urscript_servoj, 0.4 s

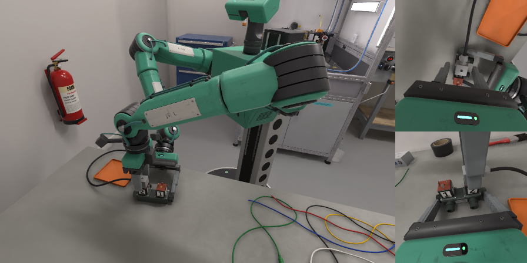R joints 108 -5 -132 99 -2 -34 -50, 578 219 23, 51 72 -46, 82 -58 0, 110. L joints -58 146 46 97 116 -65 11, 617 224 83, 0 -1 -100, -58 -81 0, 55. Torso joints 530. Camera 699 699 547, -42 -74 -53, -88 48 3
servoj([1.8791, -0.0876, -2.3085, 1.7327, -0.0403, -0.5878, -0.8776]) # right
rq_move(0) # right
servoj([-1.0059, 2.5551, 0.8092, 1.6847, 2.0263, -1.1329, 0.1971]) # left
rq_move(127) # left
set_torso([0.530])

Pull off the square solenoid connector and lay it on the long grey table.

servoj([1.8717, -0.0945, -2.3086, 1.7170, -0.0403, -0.5827, -0.8783]) # right
servoj([-1.0145, 2.5569, 0.8050, 1.6857, 2.0193, -1.1213, 0.2002]) # left
